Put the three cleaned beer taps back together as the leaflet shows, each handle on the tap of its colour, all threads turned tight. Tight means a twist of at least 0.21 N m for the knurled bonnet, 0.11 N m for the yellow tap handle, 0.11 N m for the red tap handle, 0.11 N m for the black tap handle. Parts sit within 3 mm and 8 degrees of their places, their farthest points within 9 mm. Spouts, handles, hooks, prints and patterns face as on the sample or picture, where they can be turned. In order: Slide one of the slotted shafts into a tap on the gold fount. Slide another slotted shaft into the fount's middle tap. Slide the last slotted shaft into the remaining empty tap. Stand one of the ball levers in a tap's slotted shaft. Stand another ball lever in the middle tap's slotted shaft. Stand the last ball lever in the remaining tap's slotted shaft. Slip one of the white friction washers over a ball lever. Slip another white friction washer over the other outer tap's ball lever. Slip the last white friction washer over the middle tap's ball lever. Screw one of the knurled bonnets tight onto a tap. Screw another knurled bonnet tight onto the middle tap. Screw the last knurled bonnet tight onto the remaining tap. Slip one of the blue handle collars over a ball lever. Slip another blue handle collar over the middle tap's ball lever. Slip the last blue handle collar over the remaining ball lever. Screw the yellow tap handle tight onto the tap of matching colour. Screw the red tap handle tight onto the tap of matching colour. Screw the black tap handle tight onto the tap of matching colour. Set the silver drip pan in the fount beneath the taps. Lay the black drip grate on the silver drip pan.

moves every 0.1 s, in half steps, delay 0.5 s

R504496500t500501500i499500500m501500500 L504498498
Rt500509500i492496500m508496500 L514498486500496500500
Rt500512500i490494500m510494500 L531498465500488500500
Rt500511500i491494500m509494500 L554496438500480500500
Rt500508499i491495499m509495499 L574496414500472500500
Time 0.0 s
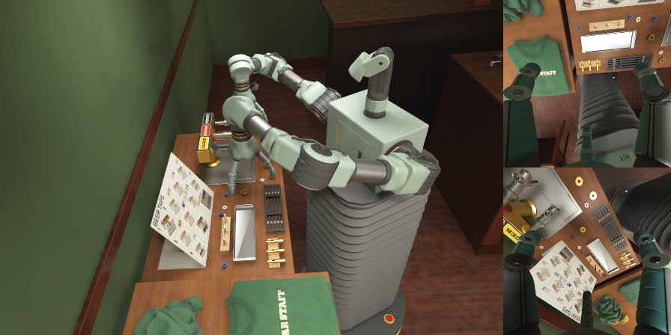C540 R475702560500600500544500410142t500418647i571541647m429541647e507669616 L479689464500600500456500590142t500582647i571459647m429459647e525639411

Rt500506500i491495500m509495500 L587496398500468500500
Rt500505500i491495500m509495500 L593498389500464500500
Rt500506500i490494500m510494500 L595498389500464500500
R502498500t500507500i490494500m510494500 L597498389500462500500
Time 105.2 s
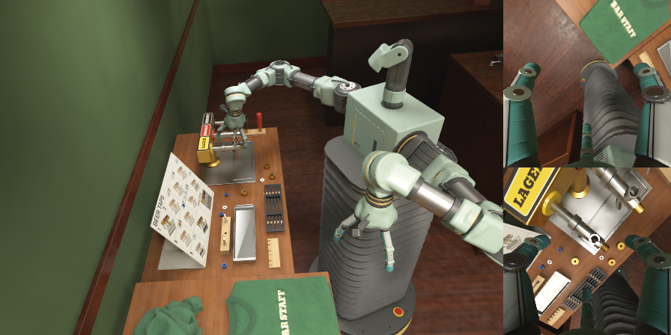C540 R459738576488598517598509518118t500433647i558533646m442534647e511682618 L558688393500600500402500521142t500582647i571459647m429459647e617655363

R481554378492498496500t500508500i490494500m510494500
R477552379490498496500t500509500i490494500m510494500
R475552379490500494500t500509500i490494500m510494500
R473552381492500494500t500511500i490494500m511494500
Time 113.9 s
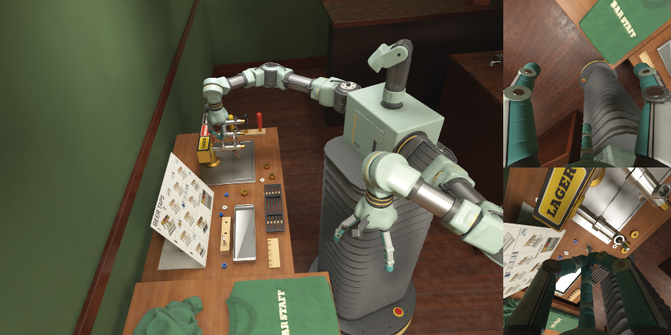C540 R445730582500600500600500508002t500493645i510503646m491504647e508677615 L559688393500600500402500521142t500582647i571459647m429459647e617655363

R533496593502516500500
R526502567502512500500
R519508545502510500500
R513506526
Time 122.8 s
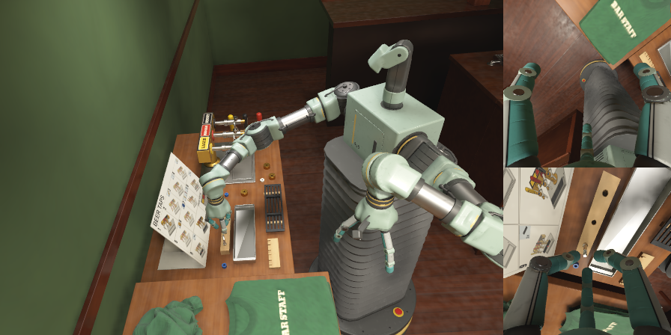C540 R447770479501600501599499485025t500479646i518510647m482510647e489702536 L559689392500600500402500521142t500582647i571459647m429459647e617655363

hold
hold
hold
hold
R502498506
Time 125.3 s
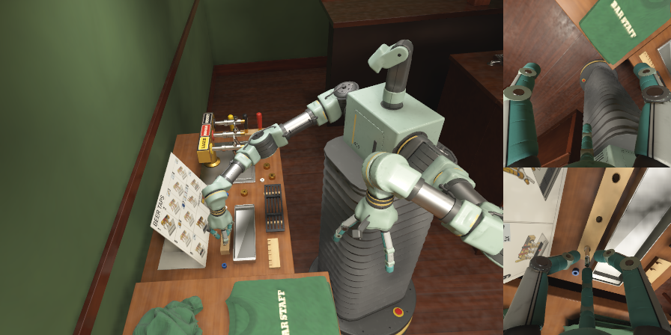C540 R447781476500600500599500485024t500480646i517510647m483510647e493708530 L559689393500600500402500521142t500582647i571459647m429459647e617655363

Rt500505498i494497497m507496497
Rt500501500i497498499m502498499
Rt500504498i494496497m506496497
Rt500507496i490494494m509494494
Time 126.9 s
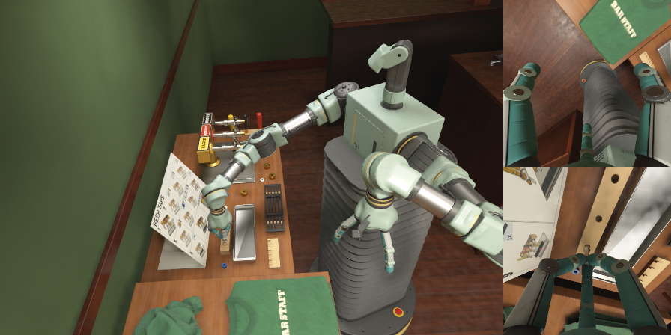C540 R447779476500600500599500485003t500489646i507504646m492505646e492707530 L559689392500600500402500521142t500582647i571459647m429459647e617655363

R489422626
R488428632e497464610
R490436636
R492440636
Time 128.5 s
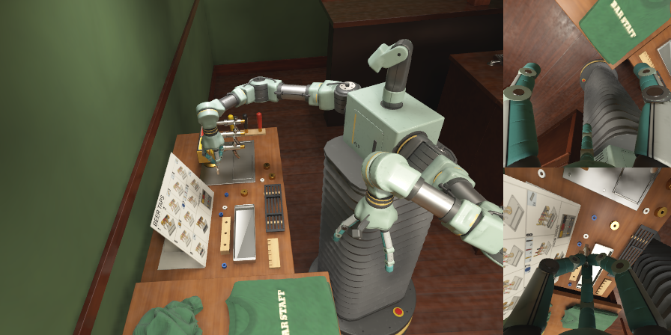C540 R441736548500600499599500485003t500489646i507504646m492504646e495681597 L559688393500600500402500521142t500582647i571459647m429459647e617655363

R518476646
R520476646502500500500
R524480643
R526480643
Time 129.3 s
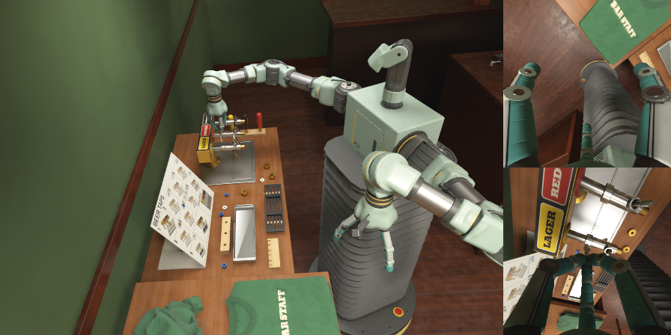C540 R443728593500600499599500485003t500489646i507504646m492504646e510676617 L558688393500600500402500521142t500582647i571459647m429459647e617655363

R545500625
R543506607
R536510579
R527512553
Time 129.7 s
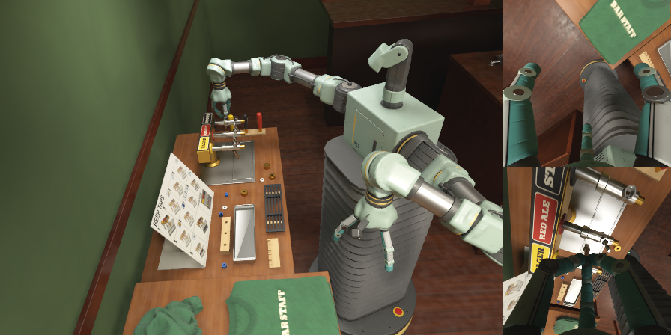C540 R447726616500600500599500485003t500489646i507504646m492504646e517675623 L558688393500600500402500521142t500582647i571459647m429459647e617655363

R517508528
R510504512
hold
hold
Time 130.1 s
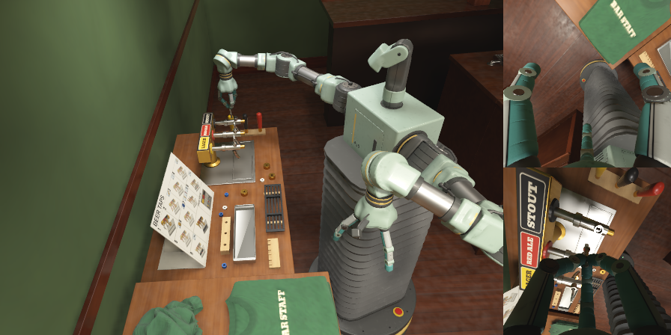C540 R453726637500600500599500485003t500489646i507504646m492504646e523675628 L558688393500600500402500521142t500582647i571459647m429459647e617655363

hold
hold
hold
hold
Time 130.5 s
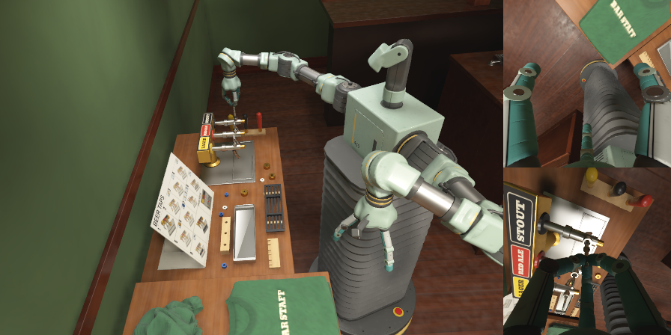C540 R456728644500600500599500485003t500489646i507504646m492504646e525676630 L558688393500600500402500521142t500582647i571459647m429459647e617655363

hold
R502496494
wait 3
R504496498
hold
hold
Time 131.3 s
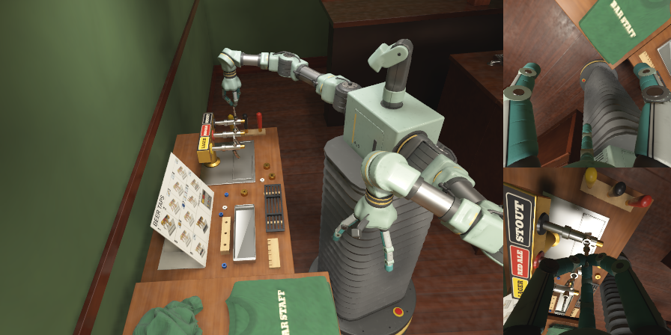C540 R456729644500600500599500485003t500489646i507504646m492504646e525676630 L558688393500600500402500521142t500582647i571459647m429459647e617655363

hold
R504502500
R504506500
R506510500498500502500
R506510500
R506510500
R504512498500500502500
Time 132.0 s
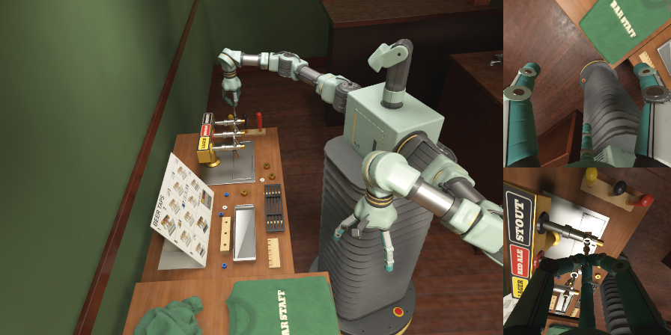C540 R456729644500600500599500485003t500489646i507504646m492504646e525676630 L558688393500600500402500521142t500582647i571459647m429459647e617655363

R504512498
R502512498
R502512500
R502512500
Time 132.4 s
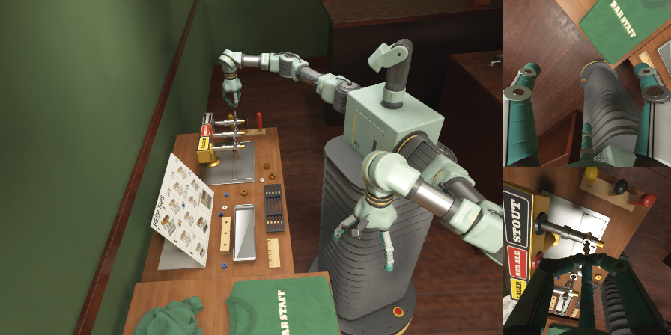C540 R456731644499600499599501485003t500489646i507504646m492504646e526676630 L558688393500600500402500521142t500582647i571459647m429459647e617655363

R502512498
R504510498
R504510498
R504510500
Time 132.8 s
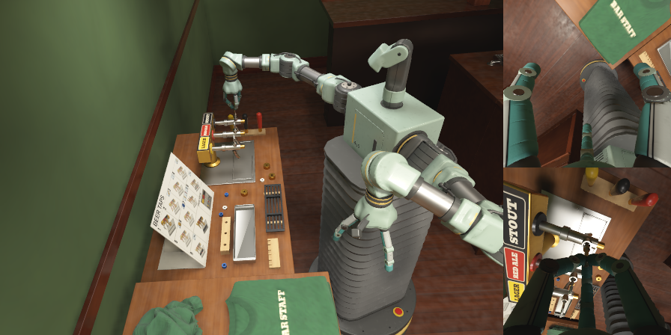C540 R456733644499600499599501485003t500489646i507504646m492504646e527677631 L558688393500600500402500521142t500582647i571459647m429459647e617655363

R504512500
R504512500
R502512498
R502508498
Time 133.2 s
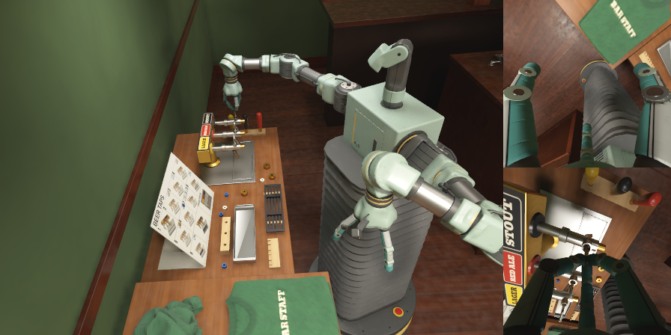C540 R456736644499600499599501485003t500489646i507504646m492504646e527678631 L558688393500600500402500521142t500582647i571459647m429459647e617655363

hold
hold
hold
Rt500505497i493495495m506496496
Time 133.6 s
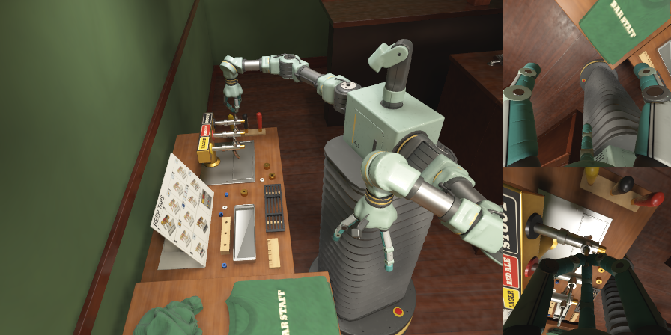C540 R456738644499600500599501485003t500489646i507504646m492504646e527678631 L558688393500600500402500521142t500582647i571459647m429459647e617655363

Rt500501499i498499499m502499499
Rt500499500i501501500m499501500
Rt500498500i502501500m498501500
Rt500497500i503502500m497502500
Rt500496500i505503500m495503500
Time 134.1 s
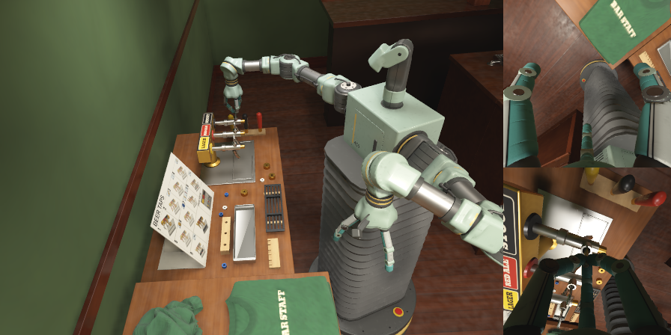C540 R456739644498600499599501485002t500489646i507504646m492504646e527678631 L559688393500600500402500521142t500582647i571459647m429459647e617655363

Rt500494500i507504500m494504500
Rt500496501
Ri504503501m497502501
Rm498501501
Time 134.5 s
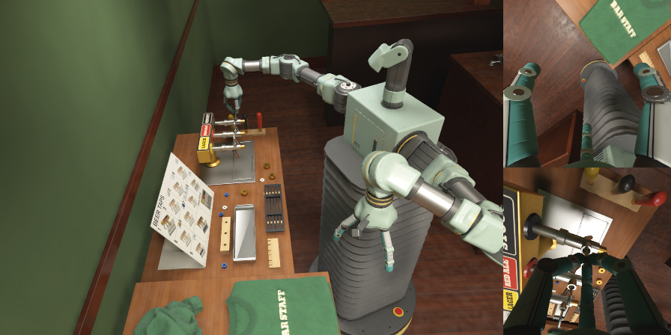C540 R456739644499600499599501485007t500487646i509505646m490505646e527679631 L558688393500600500402500521142t500582647i571459647m429459647e617655363

hold
hold
R504480500
R504464500
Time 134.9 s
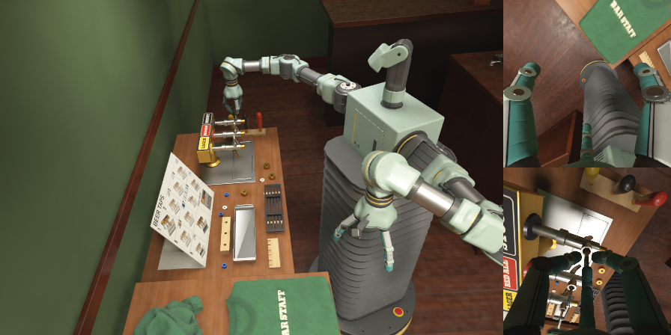C540 R456739644499600499599501485021t500481647i516509646m484509646e527679631 L558688393500600500402500521142t500582647i571459647m429459647e617655363

R504456498
R504460498
R502472498
hold
R502492498
hold
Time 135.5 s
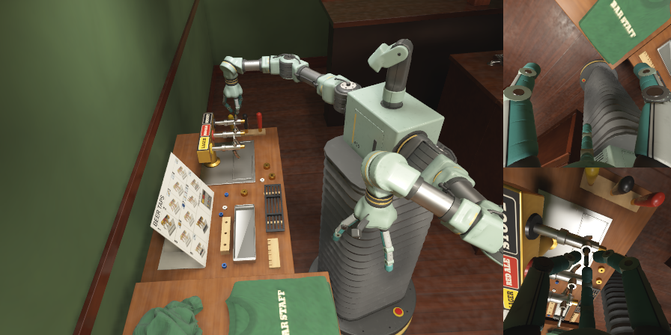C540 R456737644499600499599501485021t500481647i516510647m484509647e527678631 L558688393500600500402500521142t500582647i571459647m429459647e617655363

hold
hold
Rt500497501i503502501m497502501
Rt500482505i516509505m484509505
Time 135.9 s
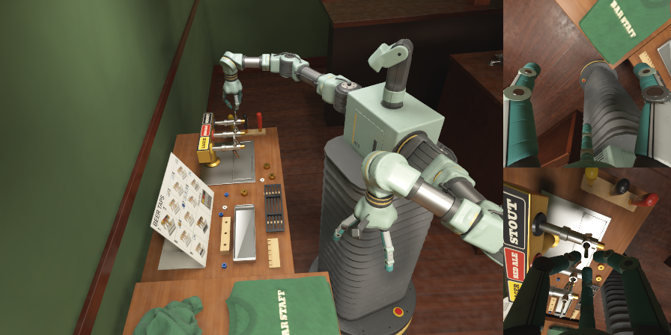C540 R456733644498600499599501485021t500481647i516510647m484509647e527677631 L558688393500600500402500521142t500582647i571459647m429459647e617655363

Rt500464505i535520505m465520505
Rt500447500i547527500m453527500
Rt500455495i540523495m459524495
Rt500472494
Rt500488496
hold
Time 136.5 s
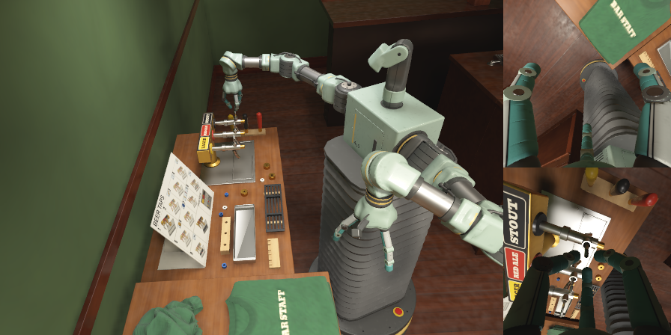C540 R456733644499600499599501485031t500476649i520512648m480512648e527677631 L558688393500600500402500521142t500582647i571459647m429459647e617655363

hold
hold
hold
R521496479500510500500t500512500i493496500m507496500
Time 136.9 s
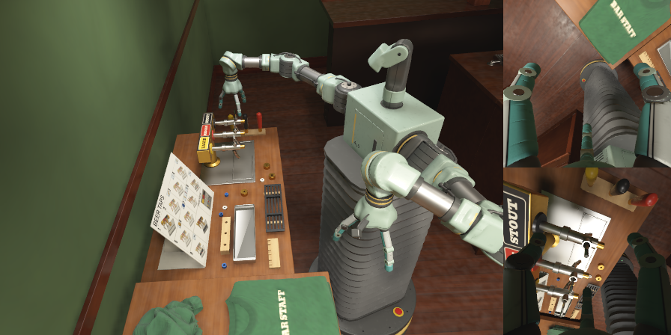C540 R456733644499600499599501485139t500422648i567539648m432539648e527677631 L558688393500600500402500521142t500582647i571459647m429459647e617655363

R543500457500520500500t500513500i490494500m510494500
R568506428500532500500t500512500i490494500m510494500
R586514408500542500500t500508500i491495500m509495500
R591526393500548498500t500506500i491495500m509495500
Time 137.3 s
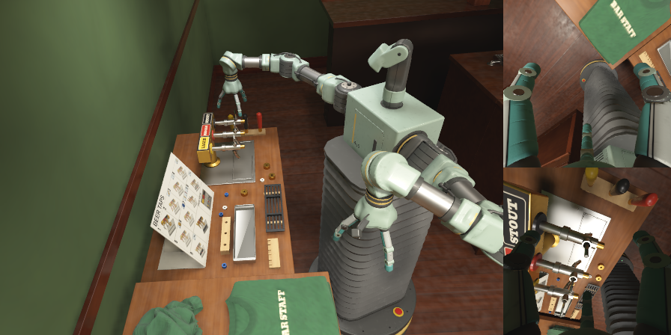C540 R456733644499600499599501485142t500418646i570541647m429541647e527677631 L558688393500600500402500521142t500582647i571459647m429459647e617655363

R589536386498550498500t500505500i491495500m509495500
R583548382498550498500t500505500i491495500m509495500
R575558382498550500500t500506500i491495500m509495500
R567570384498552500500t500507500i491494500m509495500
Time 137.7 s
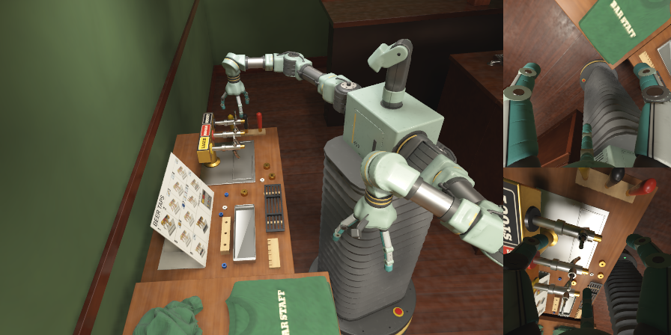C540 R463733637498600500596501473123t500431647i560535647m439535647e537677636 L558688393500600500402500521142t500582647i571459647m429459647e617655363

R559578386498552500500t500508500i490494500m509494500
R549588391498552498500t500508500i490494496m510494497
R539596393498552498500t500508500i490494492m510494494
R527604399498552500500t500508500i490494488m510494489
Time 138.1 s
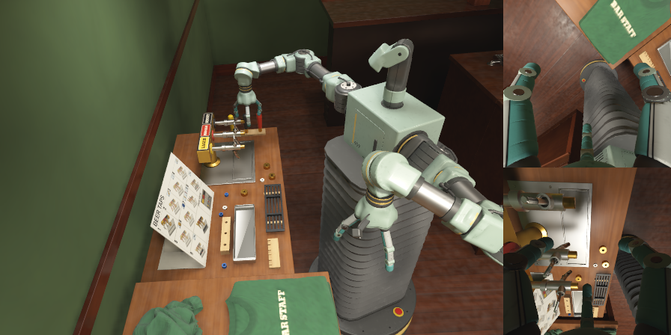C540 R475739622499600501587501451104t500437647i551529647m449530647e544678639 L559688393500600500402500521142t500582647i571459647m429459647e617655363

R517610403498552500500t500511495i490494489m511494488
R508616412498552500500t500512492i490495493m510495492
R500618420498550500500t500512489i491495497m509495496e407538447
R494612432498546500500t500512490i494497499m507496499e412536444
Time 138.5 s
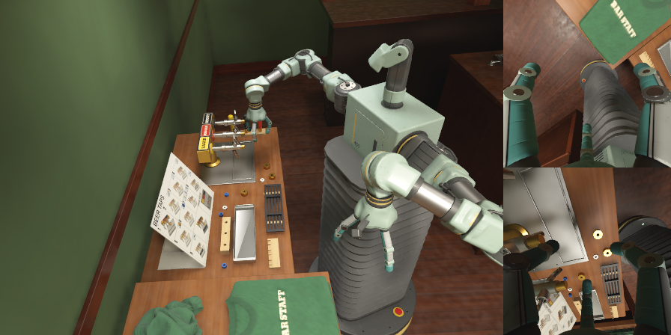C540 R485751603499600501570501429081t500447647i539522646m459523647e544678639 L558688393500600500402500521142t500582647i571459647m429459647e617655363

R489600446500540500500t500510493i496498499m505497499e422540444
R489578464500532500500t500507497i498499500e443534456
R493558478500524500500t500505499
R496534488t500504500
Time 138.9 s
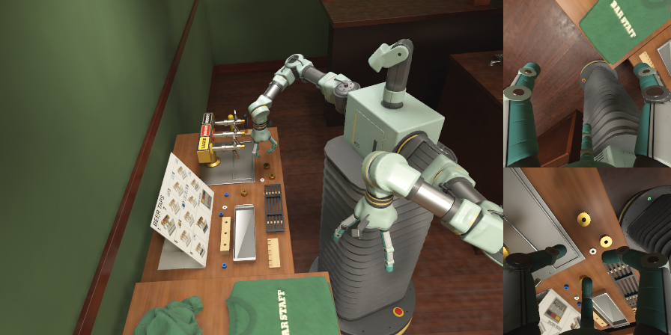C540 R488769588500600501547500412052t500460643i526515634m473516634e533682634 L558688393500600500402500521142t500582647i571459647m429459647e617655363

Rt500493502i499499499m502499499
Rt500502500i500499500m500499500
hold
Rt500506499
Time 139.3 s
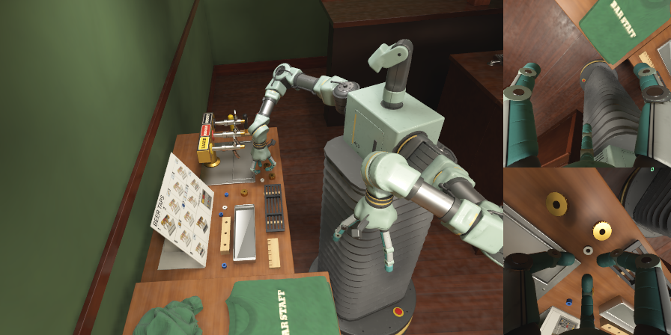C540 R487787578501600500525500403033t500473633i520512632m480512633e520688626 L558688393500600500402500521142t500582647i571459647m429459647e617655363

hold
Rm500501500
hold
hold
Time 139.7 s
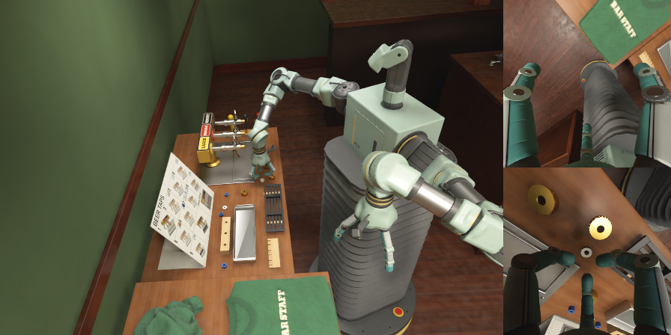C540 R486791576501600500519500402033t500471634i520511632m481511632e518690623 L559688393500600500402500521142t500582647i571459647m429459647e617655363

hold
hold
R502498502
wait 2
R502518504
R502536504500502502500
R502548504
R502546500
R500538500
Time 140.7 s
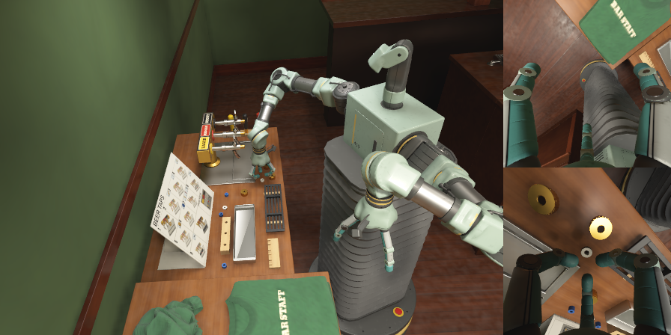C540 R486791576501600500519500402029t500477633i520511633m481511632e518690623 L558688393500600500402500521142t500582647i571459647m429459647e617655363

R502528500
R502516500
hold
Ri500501500
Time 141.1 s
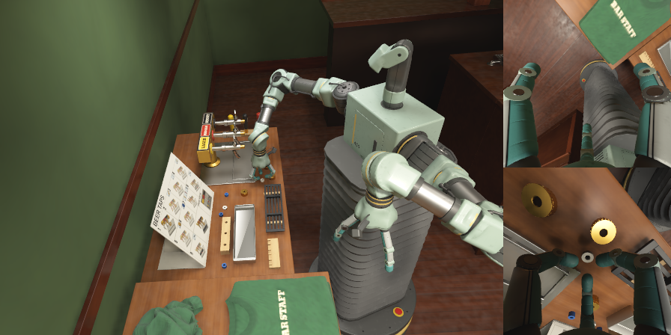C540 R486796577500600500519500402029t500477633i520511633m481511632e517693622 L559688393500600500402500521142t500582647i571459647m429459647e617655363

Rt500504500i496499500m503498500
Rm504498500
Ri496498501
Rt500503501i497498501m503498501
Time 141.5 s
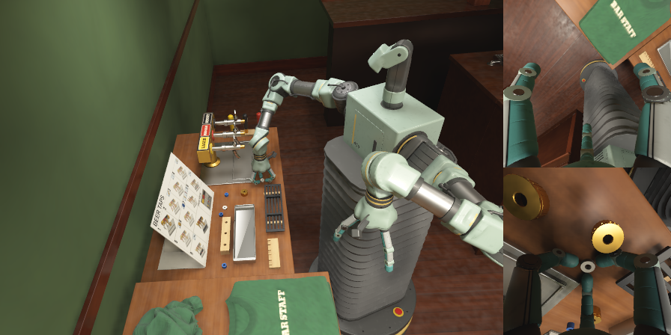C540 R486801577500600500519500402029t500478632i520511632m481511632e516695621 L558688393500600500402500521142t500582647i571459647m429459647e617655363

Rt500503501i497498501m503498501
Rt500503501i496498501m503498501
Rt500499500i500500501m501499500
Rt500500499i498499499m502499499
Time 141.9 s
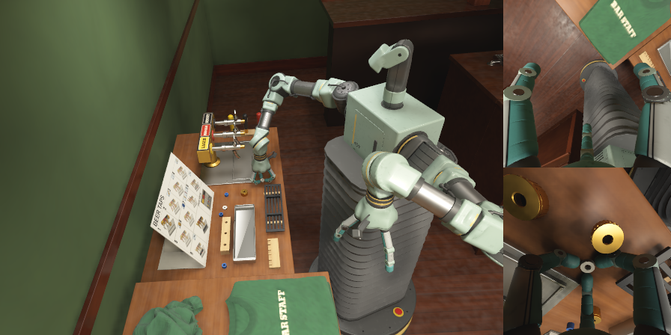C540 R486801577500600500519500402022t500481632i517510632m483510632e516695620 L559688393500600500402500521142t500582647i571459647m429459647e617655363

Rt500503498i495497497m505497497
Rt500505497i493497496m507497496
Rm506497496
hold
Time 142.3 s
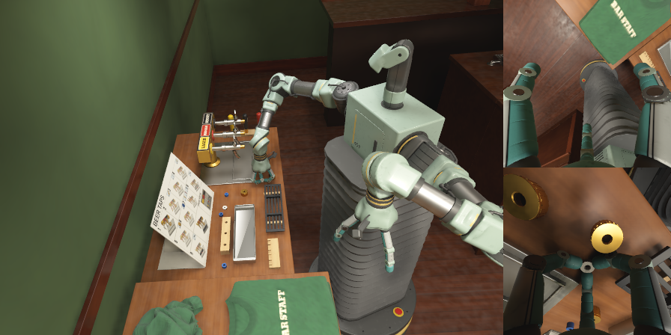C540 R486801577500600500519500402017t500483633i514508633m485508633e516695620 L559688393500600500402500521142t500582647i571459647m429459647e617655363

hold
R502482502
R502458500
R500422496
R500396490
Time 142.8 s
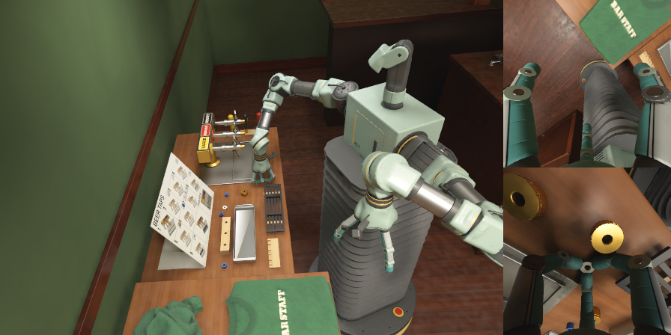C540 R486802577500600500519500402015t500484631i514508631m486508631e516696620 L559688393500600500402500521142t500582647i571459647m429459647e617655363

R498374486
R496364486
R488358488
R480360495e512454514
